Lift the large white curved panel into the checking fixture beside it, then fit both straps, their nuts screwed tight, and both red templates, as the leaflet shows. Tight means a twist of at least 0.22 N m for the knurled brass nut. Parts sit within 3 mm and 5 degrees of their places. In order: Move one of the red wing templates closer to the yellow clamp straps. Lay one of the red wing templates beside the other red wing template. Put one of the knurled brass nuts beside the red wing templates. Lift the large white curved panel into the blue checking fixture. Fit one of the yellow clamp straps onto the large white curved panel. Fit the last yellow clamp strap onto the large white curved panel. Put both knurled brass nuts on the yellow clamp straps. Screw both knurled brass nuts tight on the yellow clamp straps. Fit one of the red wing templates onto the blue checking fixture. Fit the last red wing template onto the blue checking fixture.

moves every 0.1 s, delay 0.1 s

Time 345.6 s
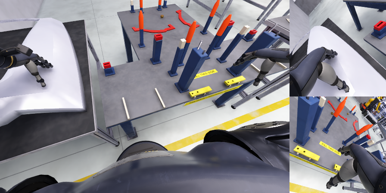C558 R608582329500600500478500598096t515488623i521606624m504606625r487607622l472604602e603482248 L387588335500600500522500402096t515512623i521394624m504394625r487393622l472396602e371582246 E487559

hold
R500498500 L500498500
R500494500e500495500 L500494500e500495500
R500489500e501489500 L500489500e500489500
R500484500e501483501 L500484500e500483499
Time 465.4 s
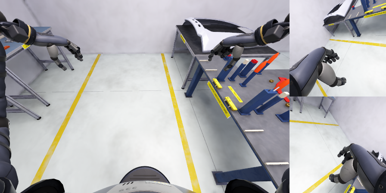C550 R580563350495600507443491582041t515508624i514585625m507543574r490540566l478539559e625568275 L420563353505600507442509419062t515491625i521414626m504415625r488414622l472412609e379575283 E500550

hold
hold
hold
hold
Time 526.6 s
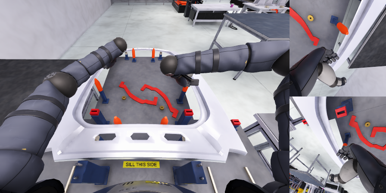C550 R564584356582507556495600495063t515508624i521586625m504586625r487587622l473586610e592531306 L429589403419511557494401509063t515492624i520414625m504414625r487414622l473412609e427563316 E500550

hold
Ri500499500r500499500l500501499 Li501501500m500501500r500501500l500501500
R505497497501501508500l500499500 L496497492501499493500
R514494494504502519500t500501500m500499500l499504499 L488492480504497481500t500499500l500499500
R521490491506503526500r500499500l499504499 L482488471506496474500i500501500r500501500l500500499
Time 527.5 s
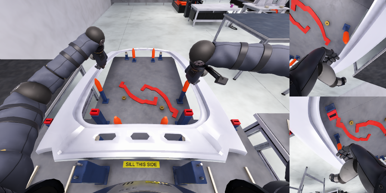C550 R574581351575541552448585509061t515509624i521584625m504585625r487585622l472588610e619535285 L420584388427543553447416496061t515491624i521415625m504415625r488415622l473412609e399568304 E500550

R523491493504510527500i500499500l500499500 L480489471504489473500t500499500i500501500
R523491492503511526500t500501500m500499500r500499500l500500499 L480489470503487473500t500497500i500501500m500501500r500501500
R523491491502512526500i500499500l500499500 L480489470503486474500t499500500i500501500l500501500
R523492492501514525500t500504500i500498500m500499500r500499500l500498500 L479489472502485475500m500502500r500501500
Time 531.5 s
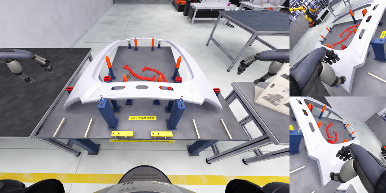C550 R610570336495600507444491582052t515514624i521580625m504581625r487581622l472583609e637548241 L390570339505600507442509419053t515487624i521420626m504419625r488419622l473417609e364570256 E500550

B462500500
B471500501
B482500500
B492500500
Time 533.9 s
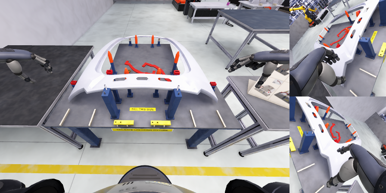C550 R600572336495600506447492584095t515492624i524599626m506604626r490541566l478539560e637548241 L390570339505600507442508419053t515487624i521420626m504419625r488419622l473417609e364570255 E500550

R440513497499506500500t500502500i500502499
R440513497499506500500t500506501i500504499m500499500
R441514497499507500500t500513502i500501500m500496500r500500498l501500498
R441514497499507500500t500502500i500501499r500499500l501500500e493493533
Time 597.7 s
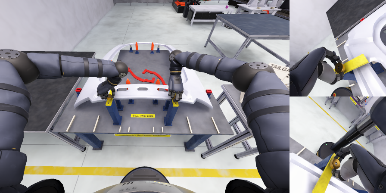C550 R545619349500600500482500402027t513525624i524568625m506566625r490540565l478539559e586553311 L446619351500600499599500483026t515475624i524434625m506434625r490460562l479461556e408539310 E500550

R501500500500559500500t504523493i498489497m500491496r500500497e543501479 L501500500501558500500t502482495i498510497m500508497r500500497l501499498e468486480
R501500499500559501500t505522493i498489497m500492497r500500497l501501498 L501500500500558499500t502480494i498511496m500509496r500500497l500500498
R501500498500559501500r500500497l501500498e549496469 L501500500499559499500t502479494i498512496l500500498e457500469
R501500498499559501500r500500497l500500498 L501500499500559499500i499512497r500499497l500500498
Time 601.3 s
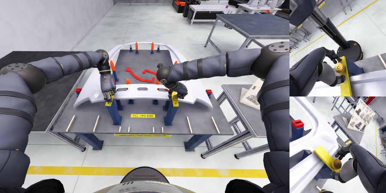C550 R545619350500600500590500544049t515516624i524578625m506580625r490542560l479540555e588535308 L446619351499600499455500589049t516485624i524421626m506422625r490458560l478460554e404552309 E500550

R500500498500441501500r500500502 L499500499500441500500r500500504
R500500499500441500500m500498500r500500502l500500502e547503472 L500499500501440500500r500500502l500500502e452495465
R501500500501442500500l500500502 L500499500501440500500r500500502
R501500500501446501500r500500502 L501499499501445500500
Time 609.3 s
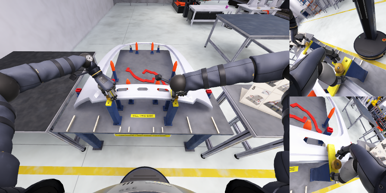C550 R545620349500600499537501593050t515514624i523579625m506579625r490540565l479539558e603535300 L446620351499600499407500536049t515485624i524421625m506422625r490459563l478460556e389551298 E500550

R502500499501447501500r500500501l500500501e537502469 L499499499501446500500r500500502e467489465
R501499500501451501500 L500499500501450500500r500500502l501500501
R501500501501461501500e513491484 L500500500501460499500r500500502
R501500502500474501500 L500500500501473499500
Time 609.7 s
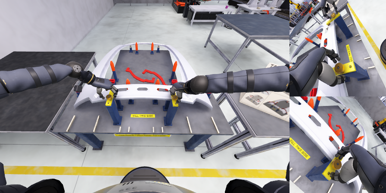C550 R545620349500600500466500594050t515514624i523579625m506579625r490540566l478539559e614533290 L446620352499600499406499465049t515485624i524421625m506422625r490460565l479460558e377546287 E500550

R500500502500481501500 L499500500500481500500l500501501
R500500501500483501500 L500500500500483500500e499484496
R501500500500483501500 L501500500501483500500
R501500500500483500500 L501499499500483500500
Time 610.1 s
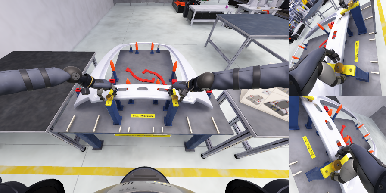C550 R545619349499600500441500581050t515514624i523579625m506579625r490540566l478539559e613528288 L446619352500600499420500440049t515485624i524421625m506422625r490460566l478461559e377539285 E500550

R500500500500484500500e492489504 L500499499500483500500e501491499
R500500501500483500500e505509499 L499500500500482500500e499498498
R500500501500481500500 L500501500500481500500e497507498
R501500500500480500500e518538494 L501500500500480501500e496512497
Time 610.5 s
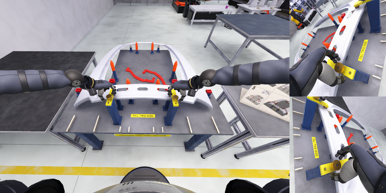C550 R545620349500600500422500563050t515514624i523579625m506579625r490540566l478539559e614530289 L446620351500600499438500421049t515485624i524421625m506422625r490460566l478461559e377539284 E500550

R501500499500480500500e515540494 L501500500500480501500e496515498
R501500499500480500500 L500500500500480500500e498517499
R500499500501479501500 L499499500500479500500
R499500500500470500500 L499500500500471500500
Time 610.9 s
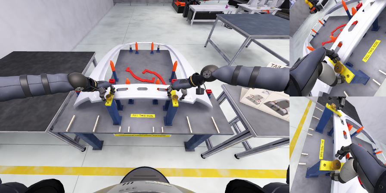C550 R545618349499600500407500537050t515514624i523579625m506579625r490540566l478539559e618543287 L446619351500600499465499406049t515485624i524421625m506422625r490460566l478461559e375544284 E500550

R500500500500460500500 L501500500500460500500
R500501500500452500500 L501501501500452501500
R501501501500446500500 L501500501500446501500
R500501501500442500500e459506533 L501500501500443501500e537505538
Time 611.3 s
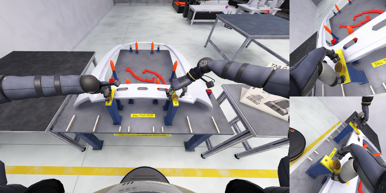C550 R545619349500600500405500469050t515514624i523579625m506579625r490540566l478539559e609552297 L446618352500600500533499406049t515485624i524421625m506422625r490460566l478461559e383547294 E500550

R499501500500441500500 L500501500500441501500
R499500500501441500500e453499528 L500501499499441501500e541509533
R500500500501441499500 L500501498499441501500e540505527
R500499500501441498500t501502500i500499500m500499500 L501500499499441501500t500498500
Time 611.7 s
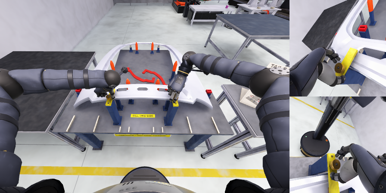C550 R545619349498600500464499407050t515514624i523579625m506579625r490540566l478539559e590553309 L446619352500600500594500466049t515485624i524421625m506422625r490460566l478461559e401551307 E500550

R500500500501441498500t501509500i500496500m500496499r500500499e464492514 L501501499498441501500t500491499i500504500m500503500r500500499l500500499e542476520
R501500501501450498500t500505500i500495500m500495500r500500501 L501501499499451500500t500495500m500504500r500500501l501500500e538461516
Rt500504500i500495500m500495500 L500495501501475501500t500496500i500505500
Rt500503500i500495500m500496500r500500501 Lt500498501i500504501m500504501r500500501
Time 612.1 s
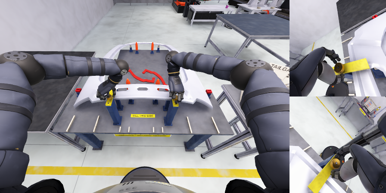C550 R545620349499600500529500404039t515520624i523574625m506574625r490540566l478539559e580550313 L446620351499600500595501531039t515480624i524425625m506425625r490460566l479461559e414543313 E500550

R500499500500501499500i500495500m500495500 Lt500497500i500504500m500504500
Rt500503500i500495500m500495500 L500500500500501499500t500496500i500504500m500504500
Rt500503500i500495500m500495500 Lt500496500i500506500m500505500
Rt500504500i500497500m500495500 Lt500496500m500504500
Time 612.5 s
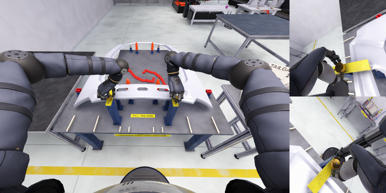C550 R545620349500600499528499404031t515523624i524569626m506568625r490540566l478539559e579550313 L446619351500600500595500530031t515476624i524430625m506430625r490460566l479461559e414543313 E500550

Ri500500499m500495500 L500500500t500499500i500502500m500504500
R500500500500509500500t500501500i500497500m500499500 L500500500500509500500t500501500i500499500m500505500
R500500500500532500500t501510498i499493499m500496498r500500498l500501499 L500501501500532500500t500493498i499505499m500503499r500500499e491488495
R501500500500550500500t501516496i499490498m500494497r500500497l501500497 L500500501500551500500t501484496i499509498m500505498r500500497l500500498
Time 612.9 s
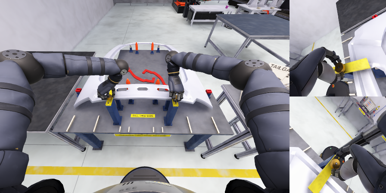C550 R545620349500600500507500400027t515525624i524568626m506566625r490540566l478539559e582552313 L446620351500600499600500509029t515476624i524431626m506434625r490460566l479461559e412541312 E500550

R501500500500557500500t502518495i499490497m500493497r500500497l501501497 L501500500500558500500t501480494i499511497m500506497e474483485
R501500500500559500500t503519494i499490497m500493497r500500497e542502481 L501500500500558500500t502479494m500508497r500500497l501500497
R501500499500559500500t505521494i498489497m499492497r500500497l501501498 L500499500500558499500t503478493i498511497m500510496r500500497
R501500499500559500500r500500497l500500498e549497469 L500499500500558499500r500500497l501500498e454503469
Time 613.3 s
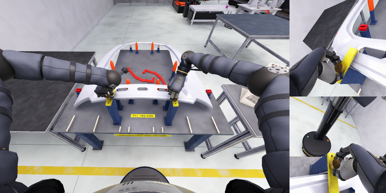C550 R545620350501600500429500430025t513526624i524567625m506565624r490540562l479540556e598553305 L446620351500600499571499429026t514474624i524433625m506433625r490460563l479461556e398534304 E500550

R501500498500560501500t506521494r500500497l500500498 L501499500500558499500r500500497l500500498
R500500498500557501500r500500497l500500498e541490466 L501499500500556499500r500500497l500500498e461502465
R500500498500552501500 L501499499501551499500
R500500498500547501500r500501498l500501498 L501500499500547499500r500499497l500499498e481494477
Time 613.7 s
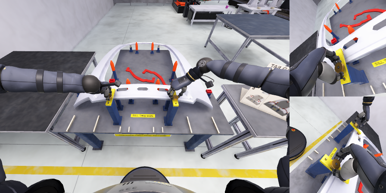C550 R546620350501600500400501507025t513526624i523566625m505564624r490540559l479540553e615549291 L446620351499600499495499400026t515473624i524433625m506433625r490460559l479461554e382536290 E500550

R499500497500538501500 L501500499500539499500
R499500497500528501500e506480491 L502499499500529499500
R499500497500523500500t506522493r500501499l500501499 L502500499500523499500r499499499l500499499
R498500497500522500500 L501500499500521499500
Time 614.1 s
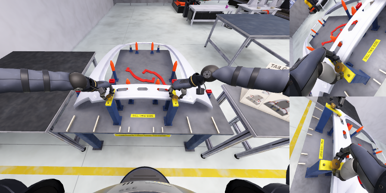C550 R546620350500600499414500551025t513526624i523566625m505564624r490541557l478541552e618541286 L446620351500600499450499414026t515474624i524433625m506434624r490459557l479460552e380532286 E500550

R498500497500521500500e499487499 L501499499500521500500e504492502
R498500497500521500500t507522493r499501499e501497498 L501500499500521500500t503479494m500509497r500499499l500499499e497509500
R497500497500522500500e504508497 L501500499500522500500e490526496
R497500497500524500500e505517497 L501499499500524500500t503478493r500499499
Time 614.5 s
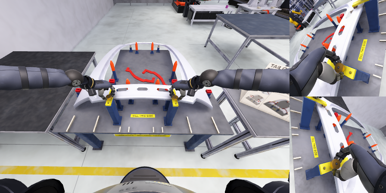C550 R546620350500600500435500576025t513526624i523566625m505564624r490542556l478542551e619539285 L446620352499600500425499434026t515474624i524433625m506434624r490458556l478458551e378535286 E500550

R497500497500525500500e503522499 L501500499499525499500t503477493r500499499
R497500498500524500500 L501500499499525499500t502480494i499509497m500507497
R497500498500529500500 L501499498500530500500t502477493i499510497m500508497
R497500498500539500500 L501500498500539500500
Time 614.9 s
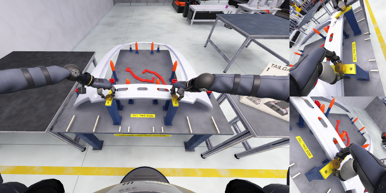C550 R546619350500600499470501595025t513526624i523567625m505564624r490542556l478542551e619546286 L446619352499600500405499468026t515474624i524434625m506434624r490457556l478458551e378544287 E500550

R496500498500546500500 L500500499499547499500
R496500499500552500500e469507532 L501500499499553499500e530513532
R496500499500557500500e460506537 L501500499499557500500
R496500500500559499500t508521494r500501499 L500500499500559500500
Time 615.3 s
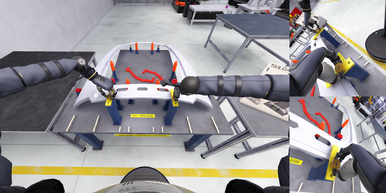C550 R546620349499600500545501589025t513526624i523567625m505564624r490542556l478542551e608550298 L446620352500600500410500543026t515474624i524434625m506434625r490457556l478458551e389551300 E500550

R496500501499558499500e455512531 L500500499499560500500e546504532
R496500501499558499500e455504527 L500500499499560501500
R497501501499559499500 L500500499499559501500
R497501501500559499500e454471520 L500500499499559501500e534496517
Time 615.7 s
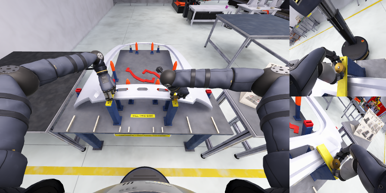C550 R546620349499600499598501522025t514526624i523567625m505564624r490543556l478542551e591554309 L446620352501600500476500597026t516474624i524434625m506434624r490457556l478458551e408552311 E500550

R498500501500555499500t506516495i499491497m500495498e457458516 L500500499500556501500t501483495i498508498m500506498
R499499502500537499500t501505499i499496499m500498499e473477508 L500500499500537501500t500494499i499503500m500502500
R499499503500516500500t499499500i500499500m500501500 L500500500499516502500t499501500i500499500m500499500
R500500502500503500500t499497500i500501500m500501500e494494501 L500500500499503502500t499502500i500498500m500498500
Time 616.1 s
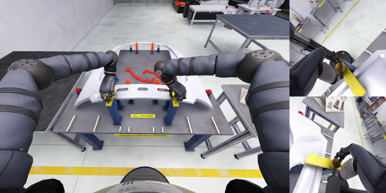C550 R546620349500600499595500467027t514526624i523569626m505567625r490543556l478542551e579543313 L446620351501600499531500595028t516476624i524433626m506434625r490457556l478458551e416550314 E500550

R500500501500493500500t500496500i500502500m500502500e496490500 L499500500500494501500t499503500i500497500m500496500
R499500501500472500500t500495500i500503500m500503500 L498500500501473501500t499503500i500496500m500495500
R499499501500452501500t500490501i500509500m500512500r500498504l500498504 L499500500501452501500t499509500i500490500m500490500r500502504l500502504e480506492
R500499500501443501500t501492501m501513500r500499504l500499503 L499500499500443500500t499507500r500501503l500501503
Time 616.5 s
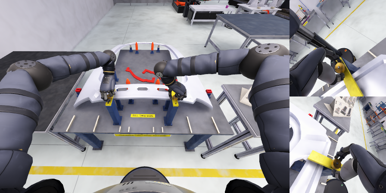C550 R545620349499600499600501506038t514520624i523574626m505572625r490542557l478541552e582537311 L446620351499600500493500600038t515480624i524427626m506427625r490458556l478459551e411551312 E500550

R501499499501441500500r500498507l501498506 L500500499500441500500r500502507l501502506e462503481
R501500498501441500500m501502500l501500503 L500500499500440500500i499498500r500501504l501500503
R500500499500442500500m501498500r500500503l500500503 L499499500500440500500m500499501l500500503e454496470
R500500499500442500500r500500502l500500502e550509471 L499499500500441500500r500500502l500500502
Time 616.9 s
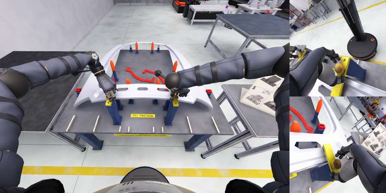C550 R545620349500600499558501581050t515515625i523579626m506580625r490541563l478540557e597532303 L446620351499600499418500558049t515485624i524421626m506422625r490460562l478460557e394552303 E500550

R500500499500442501500r500500502 L500499500501442500500r500500502
R502500500501446501500 L501500499501445500500r500500502e466490464
R502499500501451501500r500500502l501500501 L501498499501449499500r500500502l500500501
R501500500500460501500 L500499499501459499500r500500502e483482478
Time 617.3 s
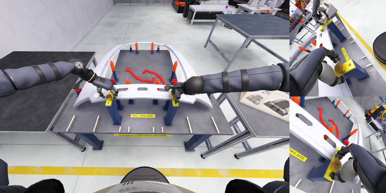C550 R545620349501600499480501598050t515515625i523579626m507579625r490541565l478540559e613535291 L446620352499600499402499479049t515485624i523421626m506421626r490460565l478460558e379547289 E500550

R500500501500472501500 L499500500501472499500
R500500502500480501500l500499501e501489496 L499500501501480500500l501501501
R501501501500483501500 L500501500500482500500
R501500500500483501500 L501500499500483500500
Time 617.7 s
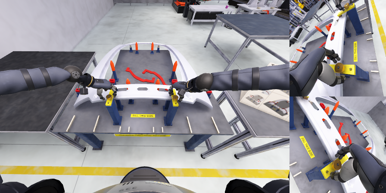C550 R545620349500600499447500585050t515515625i523579626m507579625r490540566l479539560e614530288 L446620351500600499416499446049t515485624i523421626m506421626r490460566l479461560e377541285 E500550

R501500500500483500500 L500500499500483500500
R500499501500483500500 L500499499500482500500
R500500501500482500500e504508499 L500500500500481500500e500495499
R500500501501480500500 L501500500500481500500e497508498
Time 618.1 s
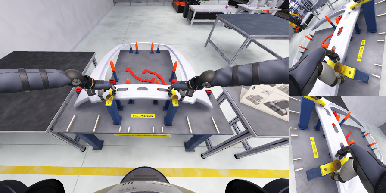C550 R545620349500600499427500568050t515515625i523579626m507579625r490540566l479539560e613528289 L446620351500600499433500425049t515485624i523421626m506421626r490460566l479461560e378536285 E500550

R501501500500479500500e517538493 L501500500500480501500e494514497
R501500499500479500500e514539495 L501499500500479501500e497516498
R501500499500480501500 L500500500500479500500e497517499
R500499500500478501500e502524501 L499500500500478500500
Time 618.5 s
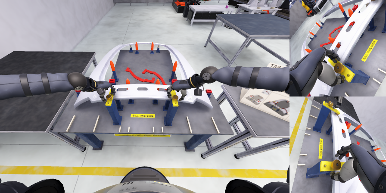C550 R545620349500600499410500543050t515515625i523579626m507579625r490540566l479539560e618542287 L446620351500600499459499409049t515485624i523421626m506421626r490460566l479461560e375543284 E500550

R499500500500468500500 L499500500500469500500
R500501500501458500500 L500500501500458500500
R500500501501451500500e475513527 L501501501500451501500
R501501501500445500500 L501501501500446501500e533502536
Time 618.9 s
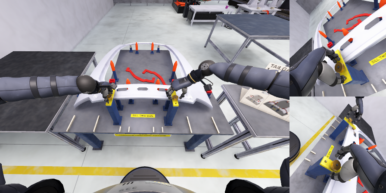C550 R545619349500600500401500485050t515515625i523579626m507579625r490541566l479539560e612551294 L446619352500600499516499401049t515485624i523421626m506421626r490460566l479461560e381546291 E500550

R500500501500442500500 L500500500500442501500
R499500500500441500500 L500500500500440501500
R499501500501441499500e452503529 L500501499499441501500e541511532
R500500500501441499500 L501501499499441501500e541503526
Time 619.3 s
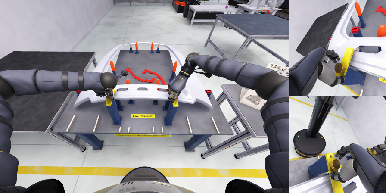C550 R545620349498600500448499414050t515515625i523579626m507579625r490541566l479539560e593554307 L446620352501600500586500450049t515485624i523421626m506421626r490460566l479461560e398550305 E500550

R501499500501441498500t500503500i500498500m500499500 L501500499499441501500t500497500i500501500m500502499
R501500500501441498500t501510498i500495499m499496499r500500498l500501498e466492513 L501500499499441501500t501490499i500505500m500505499r500500498l500500498e540476518
R500500500501455498500t500505500i500495500m500495501r500499500l500501500 L501500498499455500500t500495500m500505500r499500500l500499500e533465513
Rt500504500i500495500m500496501 L500495501t500496500i500505500m500504500r500500501l500500501
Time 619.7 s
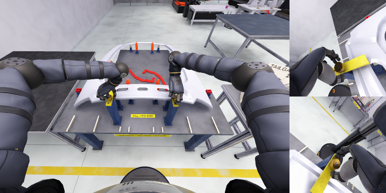C550 R545620349498600499526500403039t516521624i523575625m506576625r490540565l478539559e580551313 L446620351500600500596500528039t515479624i523425626m506425625r490460565l479461559e413543313 E500550

Rt499502500i500496500m500496500r500500501 L500499499499497500500t500498501i500505500m500504501r500500501l500500501
R501500500500501499500t500503500i500495500m500494500 Lt500497500i500505500m500505500
R500500501t500503500i500495500l501499500 Lt500496500i500506500m500505500
Rt500503500i500495500m500495500 Lt500495500i500506500m500506500
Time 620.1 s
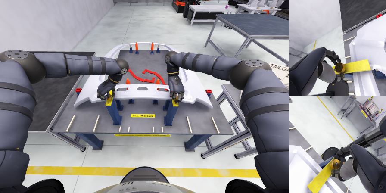C550 R545620349499600499528500404032t515523624i523570625m506570626r490540566l479539560e580551313 L446620351500600499595501530031t515477624i523431626m506431625r490460566l479461560e414543313 E500550

Rt500504500i500495500m500494500 Lt500501500i500506500m500505500
R500500500500513500500t500499500i500499500m500494500 L500500500500514500500t500501500i500501500m500505500
R500500500500536500500t500507499i500496499m500497499r500500499l500500499 L500500500500537499500t501491498i500505498m500503498r500500499l500500499
R500501500500553500500t501516496i499492498m500494497r500500497l500500497e528506490 L501500501500553499500t501482496i499509497m500507497r500500497l500500497e479484489
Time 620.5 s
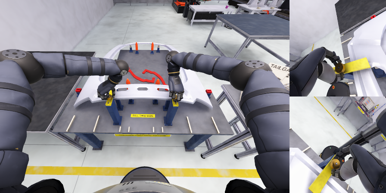C550 R545620349500600500504500400028t515524624i524568626m506565626r490540566l479539560e583552313 L446620351500600499600500505028t515477625i524433626m506435626r490460566l479461560e411541312 E500550

R501501500500558500500t502521494i498489497m499493496 L501500501500558500500t502475492i498513496m500509495l501500497
R501500500500559500500t504522493i498489496m499493496r500500497l501500497e544501479 L501499500501558500500t503477493m500510496r500500497e468485480
R501500499500559500500t505521494i498489497r500500497l501501497 L501499500500558499500r500500497l501499497
R501499499500559501500t506521494m500493497r500500497e548496469 L501499500500559499500e456503469
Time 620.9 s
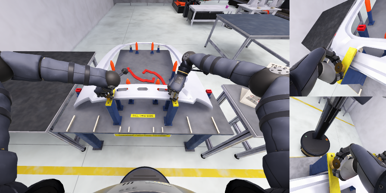C550 R545620350501600500425501433025t512526624i523567625m506565624r490540562l479539556e599553304 L446620351500600499568499426025t514474624i523433625m506435625r490460562l479461556e397535303 E500550

R500499498500559501500r500500497l500500498 L501499500500559499500r500500497
R500499498500556501500r500500497l500500498 L502499499500555499500r500500497l500500498
R500499497500550501500e530486471 L502499499500550499500e473496471
R499500497500545501500 L502500498500546499500r500499497l500500498
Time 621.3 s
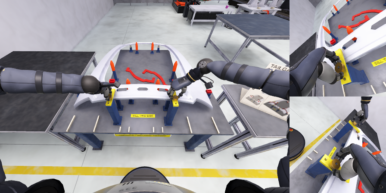C550 R546620350501600499400501510025t513526624i523566625m506564624r490540559l479540553e616549290 L446620351499600499492499400025t514474624i523433625m506435625r490460559l479460553e381536290 E500550

R499499497500537501500t507522493m500494498r500501498l500501498 L502500498500536499500
R499499497500528501500e505479492 L502499498500527499500e499489495
R498500497500522500500 L502499498500523499500r500499499l500499499
R498500497501521500500r499501499l500501499 L501500498499521499500
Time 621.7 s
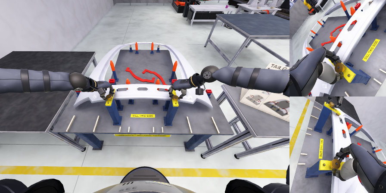C550 R546620350500600499415500553025t513526624i523566625m506564624r490541557l478541551e618541286 L446620351499600500448499415025t514474624i523433625m506435625r490459557l479460552e379532286 E500550

R498500497500521500500 L501500498499521499500e502496501
R497500496500522500500e499494499 L501500499499522500500t505478493r499499499l500499499e494516499
R497500496500523500500t508521494r500502499e505510497 L501500499499523500500e489529495
R497500497500524500500e506520497 L501500498499524499500
